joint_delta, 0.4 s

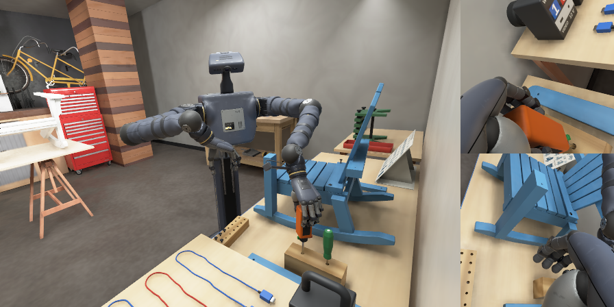R joints 82 54 -74 99 117 -78 -54, 482 -179 360, 0 1 -100, -13 99 1, 64, tips 15 7 124, 21 86 126, 4 86 126, -12 86 121, -26 82 111. L joints 92 10 -116 66 66 -46 68, 688 16 213, 0 -2 -100, -99 11 0, 36, tips 10 -21 124, 22 -71 125, 4 -73 125, -13 -74 121, -28 -69 109. Torso joints 721. Base. Camera 1236 -391 664, -91 29 -30, 33 94 -7

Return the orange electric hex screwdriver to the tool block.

R506501496500504500500499t501500500i500500500m501501500r500499500l500503499 L483489481483488521516485t502470491i499514496m500509497r502506499l500500500 T498 B500500500
